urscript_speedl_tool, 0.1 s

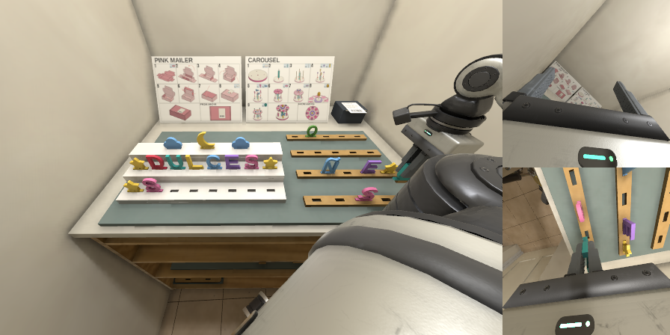R 376 288 289, 0 100 1, 0 -1 100, 8. L -323 -328 196, -9 14 99, 81 -56 16, 110. Base. Head -38 44. Camera 435, 0 69 72, 100 0 0

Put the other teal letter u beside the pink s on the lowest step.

speedl(in_tool([0.254, 0.026, -0.077, 0.00, 0.00, 0.00]), a=5) # right
rq_move(255) # right
speedl(in_tool([0.000, 0.000, 0.000, 0.00, 0.00, 0.00]), a=5) # left
rq_move(0) # left
set_base([0.000, 0.000, 0.00])
set_head([0.00, 0.00])
